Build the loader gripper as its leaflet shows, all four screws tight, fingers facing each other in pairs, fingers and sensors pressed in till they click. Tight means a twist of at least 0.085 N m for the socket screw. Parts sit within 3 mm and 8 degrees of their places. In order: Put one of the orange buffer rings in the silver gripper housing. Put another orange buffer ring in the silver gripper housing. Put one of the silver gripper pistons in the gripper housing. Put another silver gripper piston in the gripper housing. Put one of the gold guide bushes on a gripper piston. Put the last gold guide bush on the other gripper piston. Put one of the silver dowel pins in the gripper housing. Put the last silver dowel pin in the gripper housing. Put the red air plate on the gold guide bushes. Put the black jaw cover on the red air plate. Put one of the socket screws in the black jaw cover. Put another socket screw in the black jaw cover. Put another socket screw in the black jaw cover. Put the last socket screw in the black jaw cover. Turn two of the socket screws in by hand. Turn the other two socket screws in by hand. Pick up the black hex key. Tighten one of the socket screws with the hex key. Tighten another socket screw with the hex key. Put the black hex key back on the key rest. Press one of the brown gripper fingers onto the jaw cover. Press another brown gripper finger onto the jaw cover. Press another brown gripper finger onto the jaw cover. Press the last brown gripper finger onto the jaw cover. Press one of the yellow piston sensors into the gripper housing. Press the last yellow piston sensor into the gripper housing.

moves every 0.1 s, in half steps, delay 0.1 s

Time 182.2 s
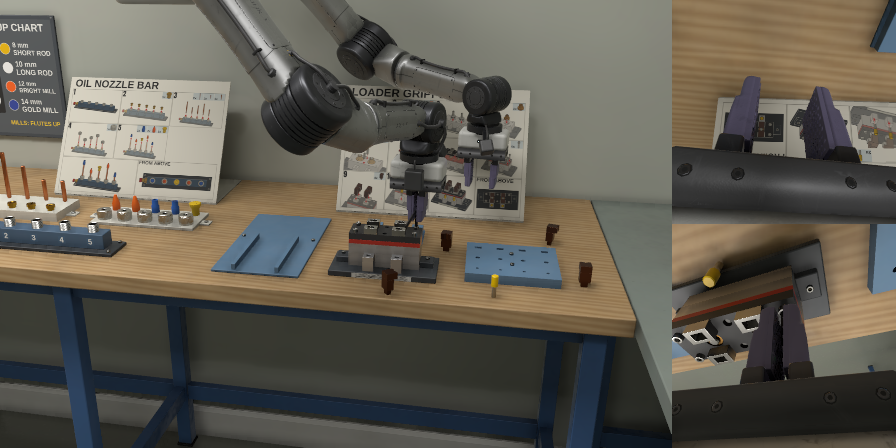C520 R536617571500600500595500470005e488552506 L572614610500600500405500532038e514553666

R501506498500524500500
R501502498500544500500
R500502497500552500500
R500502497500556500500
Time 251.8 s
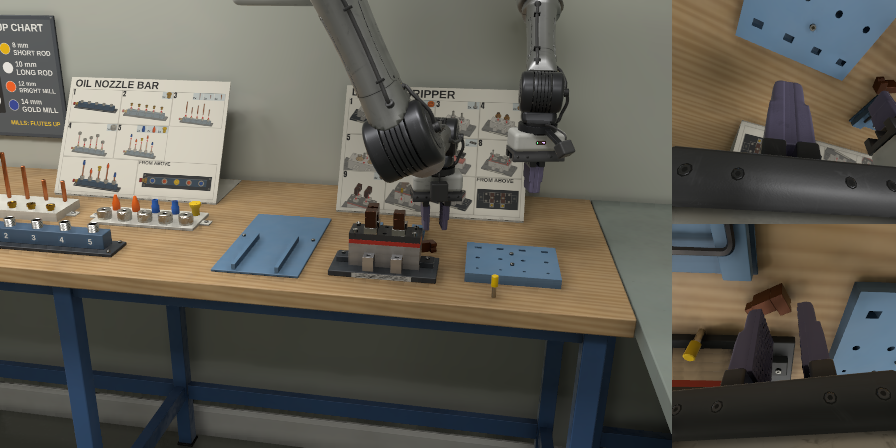C520 R547629590500600500599500510024e523566513 L590606578500600500400500495000e595509642

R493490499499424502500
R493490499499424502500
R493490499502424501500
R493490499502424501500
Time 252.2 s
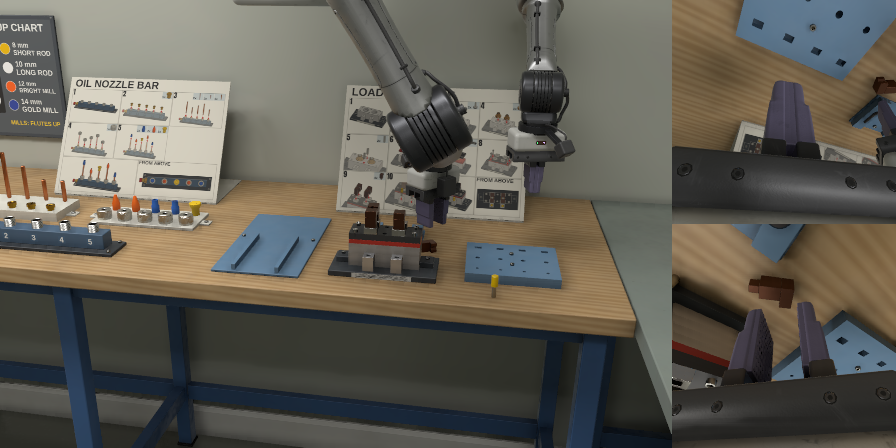C520 R545627590500600500577500564024e532561512 L590606578500600500400500495000e595509642

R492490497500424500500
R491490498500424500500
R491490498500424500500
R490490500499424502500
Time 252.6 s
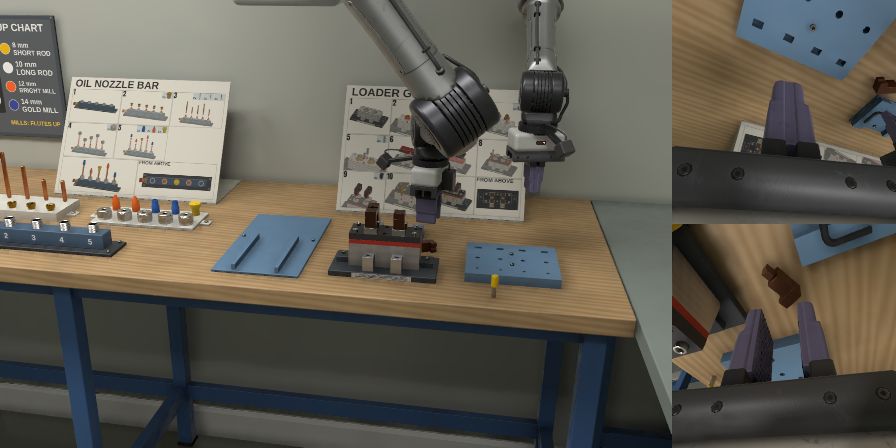C520 R543625589500600500529500596024e541555511 L590606578500600500400500495000e595509642

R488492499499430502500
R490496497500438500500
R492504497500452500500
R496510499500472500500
